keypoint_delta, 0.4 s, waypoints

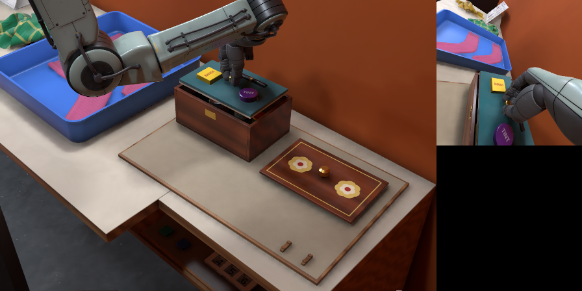R 31 732 1135, -2 100 2, -26 -2 96, 7, tips 19 43 148, 31 68 150, 9 70 149, -14 51 68. Camera 891, 0 64 77, 100 0 0

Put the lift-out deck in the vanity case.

R498508499499501507503501494t504523491i497487495m499489495r500500500
